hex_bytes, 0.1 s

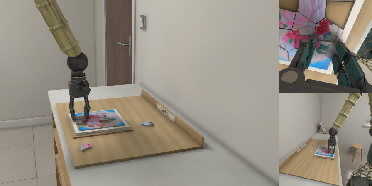R -252 491 1276, 0 100 -1, -94 0 -34, 44. Camera 1342, 0 29 96, 100 -2 0

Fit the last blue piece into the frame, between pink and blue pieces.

8008008008008008007C5
